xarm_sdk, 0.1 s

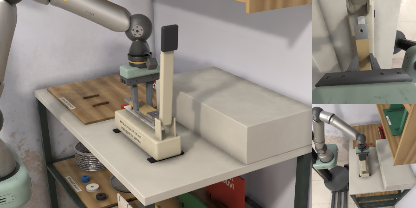R 463 -167 113, 0 0 -100, -100 -2 0, 33. Base. Camera -122 -1436 645, 41 84 -36, 89 -46 -4
arm.set_servo_cartesian([463.0, -167.1, 112.8, -179.9, -0.1, -88.8])
arm.set_gripper_position(254)
base.move(0.0, 0.0, 0.0)

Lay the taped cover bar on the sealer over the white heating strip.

arm.set_servo_cartesian([462.9, -167.1, 107.6, -179.9, -0.1, -88.9])
arm.set_gripper_position(178)
